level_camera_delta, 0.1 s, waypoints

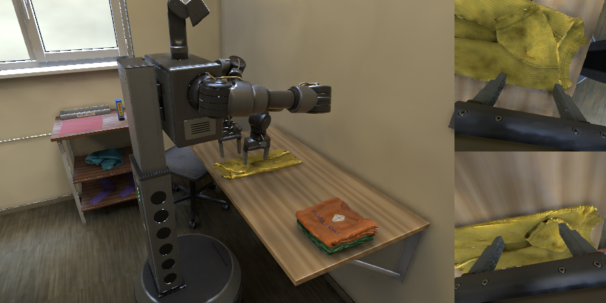R 123 642 1172, -5 99 12, -92 0 -40, 95. L 11 657 1271, 8 98 -19, -92 0 -40, 81. Base. Camera 723, -1 45 89, 100 1 0

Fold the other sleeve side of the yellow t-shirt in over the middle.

R456523488495498502500 L500520494503498501500 B500500500
